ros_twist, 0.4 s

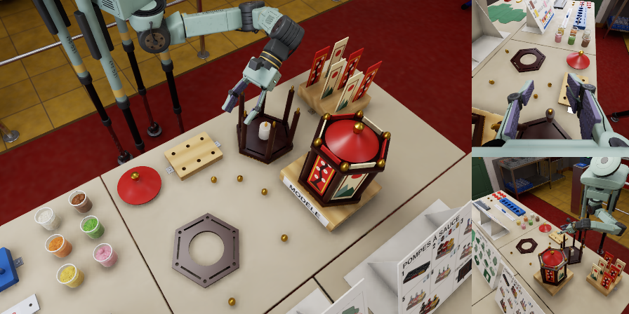R 696 -150 227, -7 -80 -60, -100 8 0, 60. Base. Camera 1018 -648 902, -30 46 -84, 82 57 2

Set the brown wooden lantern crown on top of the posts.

twist: {linear: {x: 0.028, y: -0.200, z: -0.113}, angular: {x: 0.66, y: -0.09, z: -0.25}}
gripper: {position: 0.060}
cmd_vel: {linear: {x: 0.000, y: 0.000}, angular: {z: 0.000}}
